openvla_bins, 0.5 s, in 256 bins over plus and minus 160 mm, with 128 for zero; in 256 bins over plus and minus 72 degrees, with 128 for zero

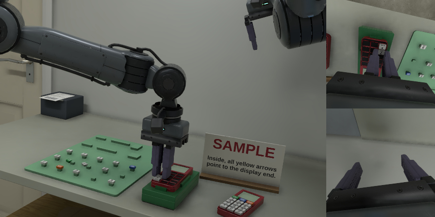R 304 -189 1048, 32 87 37, -92 19 34, 94. L -3 143 868, -8 97 24, -91 -17 37, 14. Base. Camera 406, 8 -97 -24

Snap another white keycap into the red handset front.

128 128 128 128 128 128 255 128 123 127 128 128 128 79 128 128 128
